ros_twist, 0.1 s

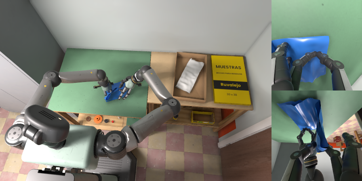R 527 -156 943, -12 70 -70, -97 -22 -5, 0, tips 0 -8 146, 23 77 145, 0 9 149, -23 87 141. L 573 -38 833, 23 5 -97, 94 23 24, 0, tips 0 7 144, 23 -83 143, 0 -5 146, -23 -81 144. Base. Camera -48 -402 2150, 42 10 -90, 10 -99 -6

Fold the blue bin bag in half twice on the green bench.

right_twist: {linear: {x: 0.037, y: 0.009, z: -0.007}, angular: {x: -0.04, y: 0.12, z: 0.00}}
right_gripper: {position: 0.000}
right_thumb: {thumb_x: 0.000, thumb_y: 0.000, thumb_z: 0.000}
right_index: {index_x: 0.000, index_y: 0.000, index_z: 0.000}
right_middle: {middle_x: 0.000, middle_y: 0.000, middle_z: 0.000}
right_ring: {ring_x: 0.000, ring_y: 0.000, ring_z: 0.000}
left_twist: {linear: {x: 0.000, y: 0.000, z: 0.000}, angular: {x: 0.00, y: 0.00, z: 0.00}}
left_gripper: {position: 0.000}
left_thumb: {thumb_x: 0.000, thumb_y: 0.000, thumb_z: 0.000}
left_index: {index_x: 0.000, index_y: 0.000, index_z: 0.000}
left_middle: {middle_x: 0.000, middle_y: 0.000, middle_z: 0.000}
left_ring: {ring_x: 0.000, ring_y: 0.000, ring_z: 0.000}
cmd_vel: {linear: {x: 0.000, y: 0.000}, angular: {z: 0.00}}
